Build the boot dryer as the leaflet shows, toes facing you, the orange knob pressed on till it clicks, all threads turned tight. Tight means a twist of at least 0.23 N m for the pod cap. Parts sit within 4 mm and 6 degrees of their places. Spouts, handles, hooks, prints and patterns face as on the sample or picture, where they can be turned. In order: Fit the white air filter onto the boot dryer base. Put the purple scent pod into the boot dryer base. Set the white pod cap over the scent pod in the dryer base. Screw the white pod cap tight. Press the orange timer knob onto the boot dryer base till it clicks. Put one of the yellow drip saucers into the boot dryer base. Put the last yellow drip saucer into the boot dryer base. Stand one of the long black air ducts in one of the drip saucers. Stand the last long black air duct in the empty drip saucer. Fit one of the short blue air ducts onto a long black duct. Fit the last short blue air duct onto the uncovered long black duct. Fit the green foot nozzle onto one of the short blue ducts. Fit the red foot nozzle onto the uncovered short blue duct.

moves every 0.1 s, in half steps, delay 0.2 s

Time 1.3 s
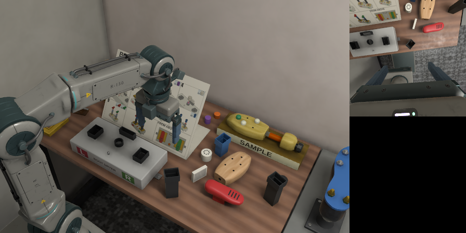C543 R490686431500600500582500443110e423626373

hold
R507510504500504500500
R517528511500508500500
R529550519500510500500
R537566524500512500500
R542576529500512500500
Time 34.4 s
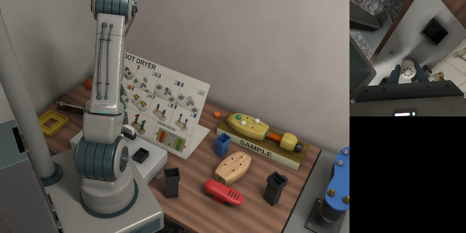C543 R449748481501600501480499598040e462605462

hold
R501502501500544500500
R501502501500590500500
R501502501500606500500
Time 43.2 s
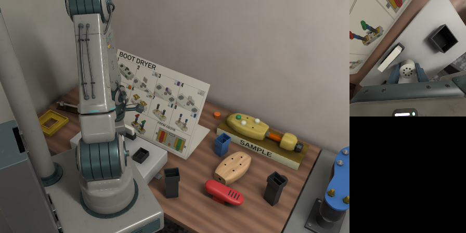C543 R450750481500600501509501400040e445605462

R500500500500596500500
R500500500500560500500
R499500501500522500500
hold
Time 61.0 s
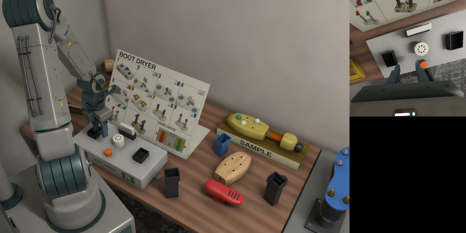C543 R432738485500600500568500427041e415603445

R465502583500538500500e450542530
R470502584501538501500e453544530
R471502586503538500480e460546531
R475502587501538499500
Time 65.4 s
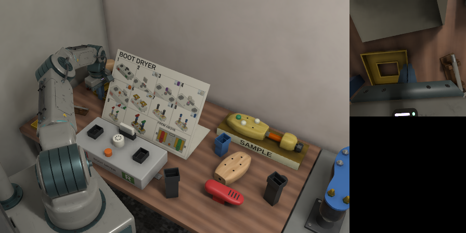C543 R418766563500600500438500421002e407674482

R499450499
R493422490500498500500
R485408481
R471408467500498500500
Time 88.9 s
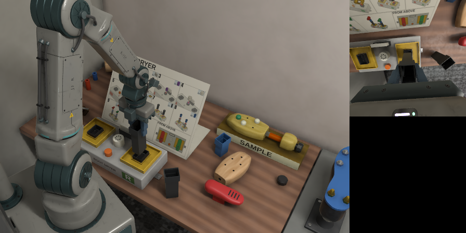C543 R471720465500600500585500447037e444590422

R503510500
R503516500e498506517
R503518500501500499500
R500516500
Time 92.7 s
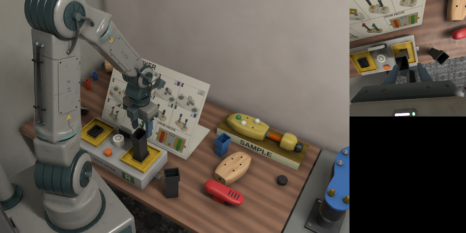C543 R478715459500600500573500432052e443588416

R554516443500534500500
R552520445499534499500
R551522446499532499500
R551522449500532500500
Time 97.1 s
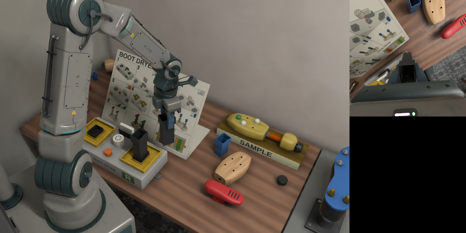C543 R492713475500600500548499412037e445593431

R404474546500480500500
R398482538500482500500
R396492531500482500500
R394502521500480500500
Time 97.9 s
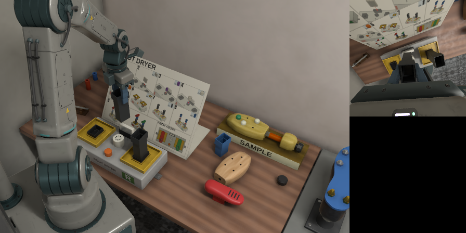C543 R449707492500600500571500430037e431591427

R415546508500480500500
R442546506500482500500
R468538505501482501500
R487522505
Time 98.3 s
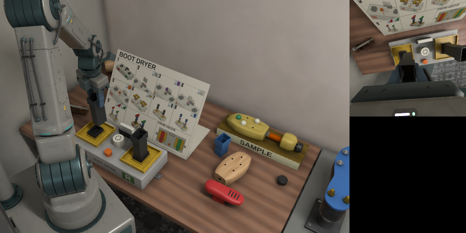C543 R429716493501600500581499441037e424594433

hold
hold
hold
hold
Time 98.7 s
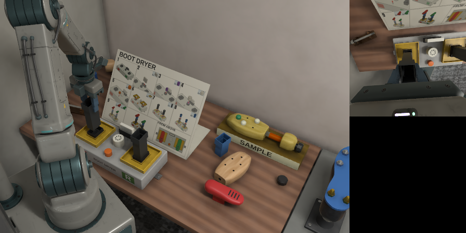C543 R426720494500600500584500446037e423595435

R501506499
R501510499
R500516500
R500518500
R499516499
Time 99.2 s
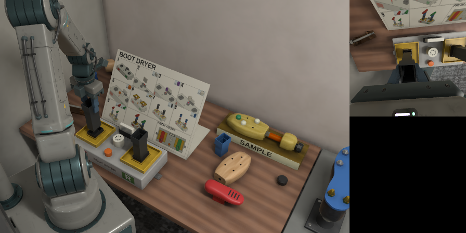C543 R426721494500600500584500446037e423596437

R500512500
R500512500
R500514500
R501516499
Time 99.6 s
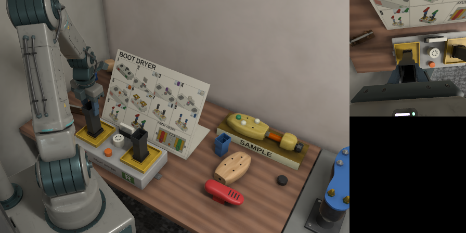C543 R426725494500600500584500446037e423598439

R501516499
R500524500
R500528500
R500530500
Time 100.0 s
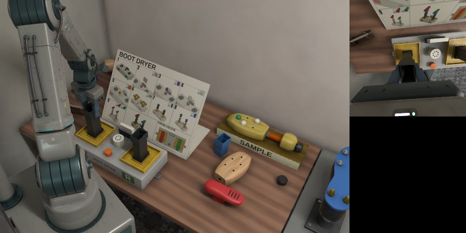C543 R426727494500600501584501446037e423599441

R500530500
R500530500
R500526500
R501520499
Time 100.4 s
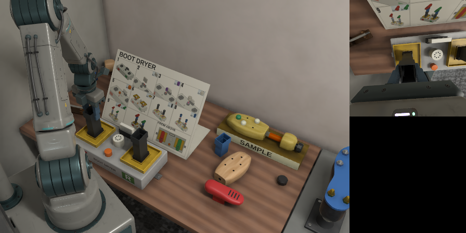C543 R426730494500600500584500446037e423600443

R501510499
hold
R501508499
hold
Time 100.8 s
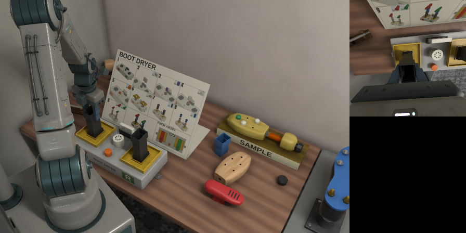C543 R426730494500600500584500446037e423600443

hold
R501504499499500499515
R501502499
hold
hold
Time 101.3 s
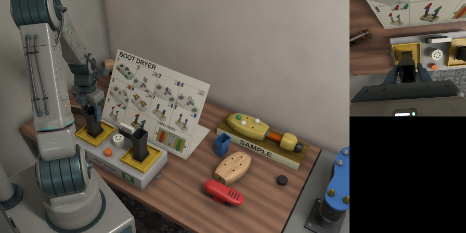C543 R426730494500600499584499446052e422600443

R500498500
R499498501
hold
hold
hold
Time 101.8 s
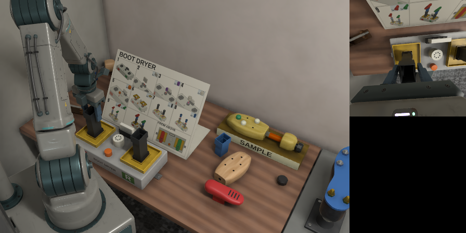C543 R426730494500600500584499446052e422600443

R501476499
R501450499
R511428494
R529420489500502500500
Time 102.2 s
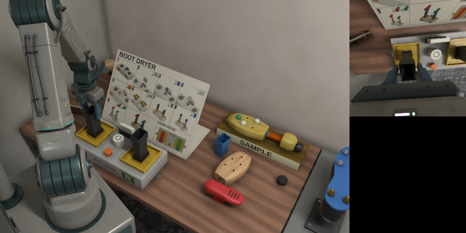C543 R426726494500600500584499446052e422599441

R559432481500504500500
R584452472500506500500
R597468471499506501500
R600476473499504501500
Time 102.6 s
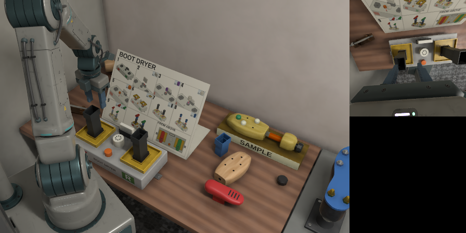C543 R438710490500600500583500444052e429591427

R601480475500504500500
R598480478500504500500
R601480480500504500500
R603480485499504499500
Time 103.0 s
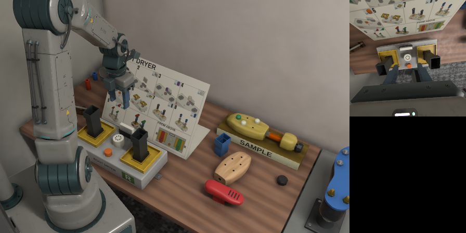C543 R460705484499600500581500441052e436589422

R604482486500506497500
R604484489501506499511e523508516
R604488492500504500500
R606492493500504500500
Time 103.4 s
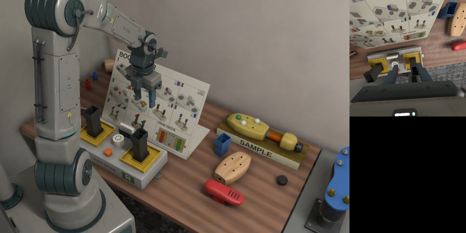C543 R482701481500600500579500438063e442590424

R607496497500506500500
R608500500500506500500
R605508503499504499500
R605514506501504499500
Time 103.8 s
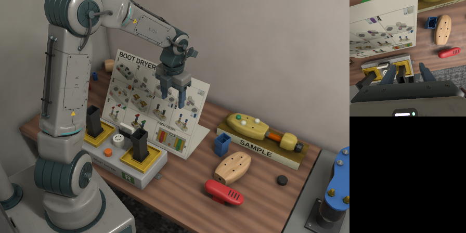C543 R506700480499600500576500435063e451594431

R602524509501504499500
R599536509500506500500
R591550512500506500500
R584562513501504499500
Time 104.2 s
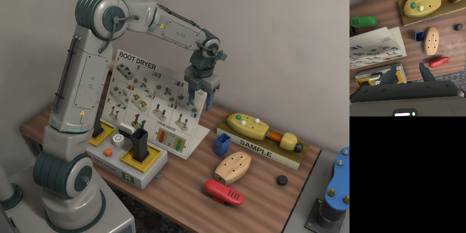C543 R528705482499600499574500433063e464604440

R570576511501504499500
R554588510501506499500
R537592508
R521586507501504499500e529554530
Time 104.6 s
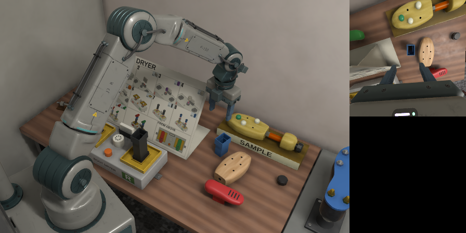C543 R543721485499600500572500430063e478617448

R510570501501506499500e518542525
R503550503e513528515
R500526500500502500500e507514507
Re501504501
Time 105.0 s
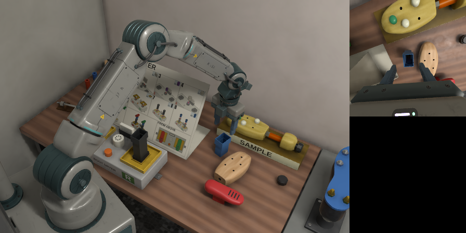C543 R547737486500600500569500428063e483627453

hold
hold
R501512499
R501526499
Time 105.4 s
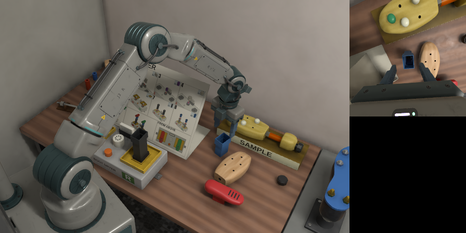C543 R547738485500600500569500428063e483627454

R501538499
R500540500
R499540499
R500536500
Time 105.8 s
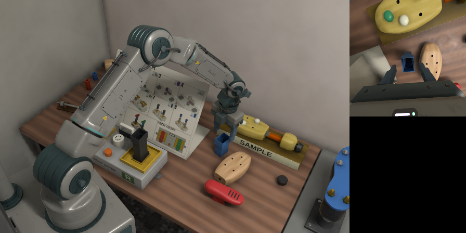C543 R547745485499600500569500428063e486631455

R499536499
R500532500
R500522500
R500512500500500500470
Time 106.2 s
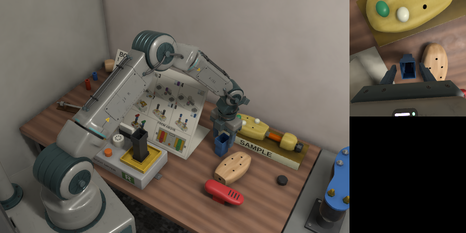C543 R547753485499600500569500428063e488636456

R501506499
R501504499
hold
hold
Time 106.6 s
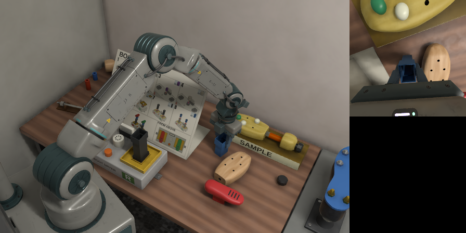C543 R547754485499600500569501428037e489637456

R499480499499500499494
R497454497499498499500
R491426486501496499500
R482412472500494500500
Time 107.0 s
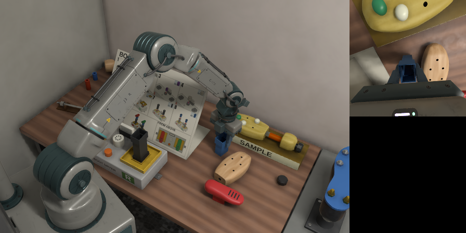C543 R547750485500600500570500428037e487634456

R472412457500494500500
R460420446499494501500
R450428439499494501500
R442436436499494501500
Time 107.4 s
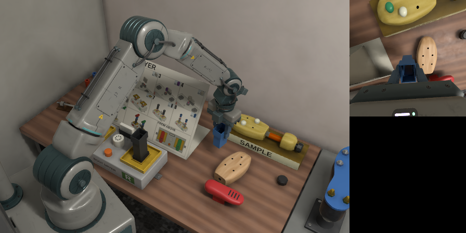C543 R541732476500600500573500431037e479617447

R432444438500494500500e442432451
R425450443500494500500
R417456451499492501500
R413458458499492501500
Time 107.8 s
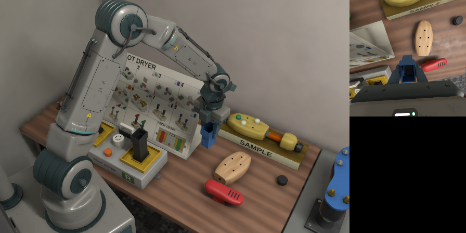C543 R527719463501600501576500435037e467601435

R406460469499494501500
R402462481499494501500
R401464494499494501500
R400464507499494501500
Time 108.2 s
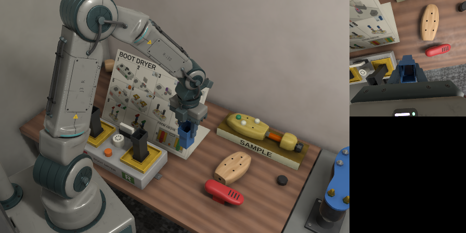C543 R506710456500600500579500439037e453591422

R400464518500494500500
R403468527500494500500
R409476532499494501500
R420488535499494501500
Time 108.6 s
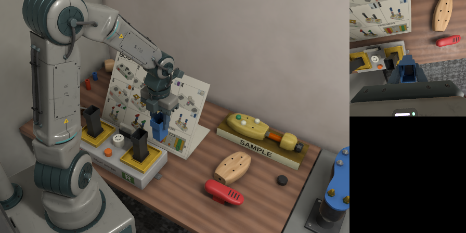C543 R487704458501600500581500442037e444587411

R444508527501494501500
R469524515501494501500
R489520506
hold
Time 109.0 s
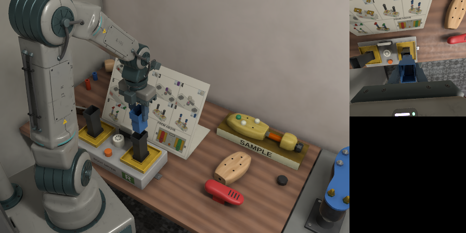C543 R472703464500600500584500446037e440585407

hold
hold
R500504500
R500508500499500501500
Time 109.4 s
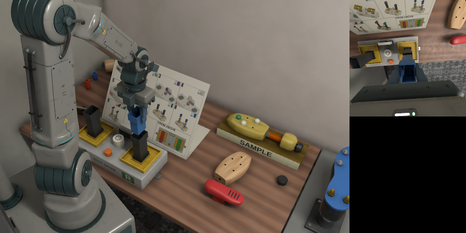C543 R472705465500600500584500446037e440586409

R501514499
R501518499
R501516499
R500512500
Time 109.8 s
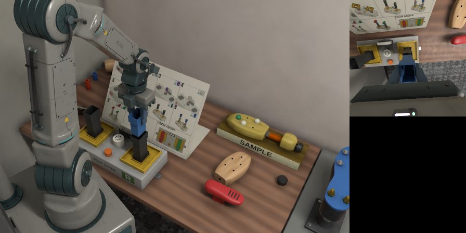C543 R472708465499600499584500446037e440586412

R500512500
R500514500
R500516500
R500518500
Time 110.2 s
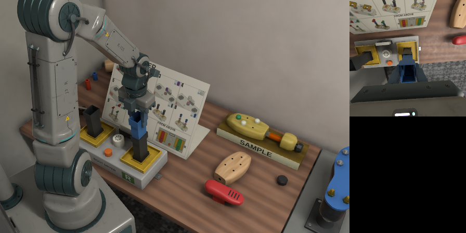C543 R472710465499600499584500446037e441587414

R500524500
R501526499
R500528497
R500528497
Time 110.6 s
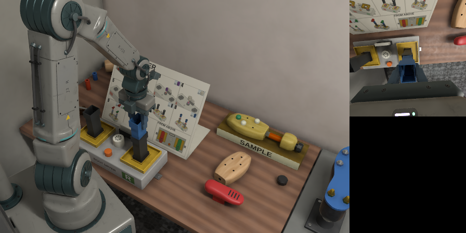C543 R472713465499600500584501446037e442588417

R501526499
R501526499
R501520499
R501512499
